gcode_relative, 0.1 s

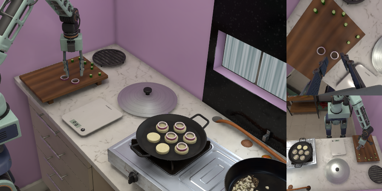R 496 236 106, 0 0 -100, 85 -52 0, 51. Base. Camera -231 -1235 1101, 50 65 -57, 80 -60 2

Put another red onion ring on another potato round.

G91 G1 X0.1 Y-0.7 Z-7.6
